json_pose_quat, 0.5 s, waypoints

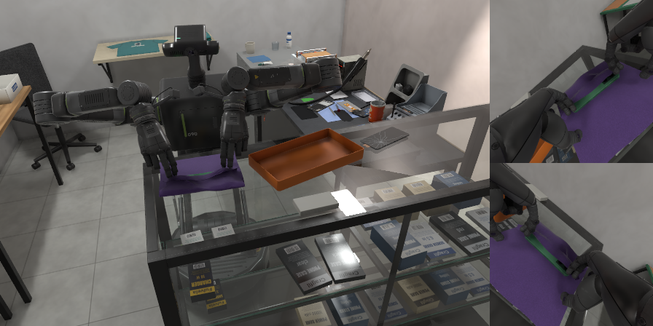R 488 -102 29, -1 10 -99, 96 29 2, 36, tips 15 22 124, 24 73 125, 6 73 125, -10 40 66, -22 40 59. L 474 65 29, 1 -10 -99, -99 11 -2, 37, tips 15 -21 125, 24 -73 125, 6 -72 125, -10 -40 66, -21 -39 59. Base. Camera 1370 20 586, -84 9 -54, 13 99 -5
{"right": {"position": [0.488, -0.102, 0.029], "rotation": [0.036, -0.595, -0.802, -0.037], "gripper": 0.036, "thumb": [0.015, 0.022, 0.124], "index": [0.024, 0.073, 0.125], "middle": [0.006, 0.073, 0.125], "ring": [-0.010, 0.040, 0.066], "little": [-0.022, 0.040, 0.059]}, "left": {"position": [0.474, 0.065, 0.029], "rotation": [0.031, 0.668, -0.743, 0.041], "gripper": 0.037, "thumb": [0.015, -0.021, 0.125], "index": [0.024, -0.073, 0.125], "middle": [0.006, -0.072, 0.125], "ring": [-0.010, -0.040, 0.066], "little": [-0.021, -0.039, 0.059]}, "base": [0.000, 0.000, 0.000]}

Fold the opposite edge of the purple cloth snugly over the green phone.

{"right": {"position": [0.422, -0.102, 0.019], "rotation": [0.037, -0.595, -0.802, -0.036], "thumb": [0.015, 0.021, 0.124], "index": [0.024, 0.072, 0.125], "ring": [-0.010, 0.040, 0.065]}, "left": {"position": [0.409, 0.062, 0.019], "rotation": [0.033, 0.667, -0.743, 0.039], "thumb": [0.015, -0.021, 0.124], "little": [-0.021, -0.039, 0.060]}}
